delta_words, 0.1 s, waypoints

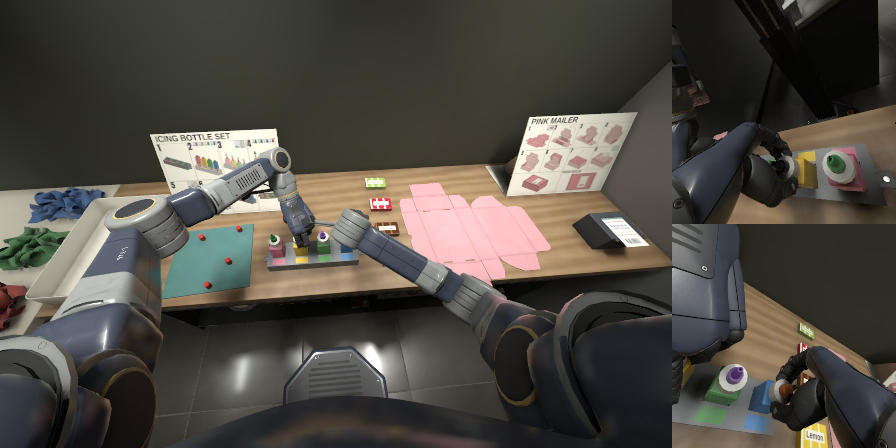R 35 592 372, 0 100 0, 17 0 99, 27, tips 15 25 124, 23 67 126, 7 68 125, -10 43 56, -22 42 51. L -115 592 359, 0 100 -1, -52 1 86, 27, tips 16 -25 124, 24 -67 126, 6 -67 126, -10 -43 56, -22 -42 51. Base. Camera 709, 0 82 57, 100 0 0

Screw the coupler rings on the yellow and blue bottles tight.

R right 1 ccw 1 close 13t500499500i501500500m499500500r500499501l500500500 L away 1 ccw 1 close 13t500501500i500499500m500499500r500500500l501500501 B500500500
